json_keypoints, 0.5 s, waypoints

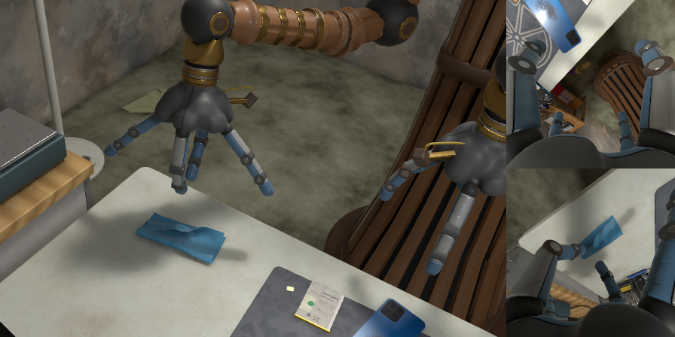R 615 -458 854, 25 8 -96, 93 25 26, 33, tips 0 -26 179, 146 0 157, 0 27 179, -146 0 158. L 497 -26 909, 0 0 -100, 0 -100 0, 195, tips 0 110 179, 110 0 179, 0 -110 179, -110 0 179. Camera 1195 -78 1479, -70 -31 -65, -49 87 11
{"right": {"points": [585.1, -467.2, 969.4, 590.5, -464.7, 846.6, 640.3, -451.4, 860.7], "thumb": [0.0, -26.3, 179.1], "index": [146.1, 0.0, 157.3], "middle": [0.2, 26.7, 178.8], "ring": [-145.7, 0.0, 157.5]}, "left": {"points": [496.9, -26.1, 1028.7, 496.7, -133.5, 908.4, 496.8, 81.9, 908.9], "thumb": [0.0, 109.8, 178.8], "index": [109.9, 0.0, 178.8], "middle": [0.0, -109.8, 178.8], "ring": [-109.8, 0.0, 178.8]}}

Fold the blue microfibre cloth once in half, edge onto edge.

{"right": {"points": [663.6, -464.8, 918.1, 637.4, -471.1, 798.1, 689.5, -457.1, 798.2], "thumb": [0.0, -26.5, 179.0], "middle": [0.3, 27.1, 178.8], "ring": [-146.0, 0.0, 157.3]}, "left": {"points": [496.9, -26.1, 1028.7, 496.8, -133.6, 908.6, 496.8, 81.8, 908.8]}}
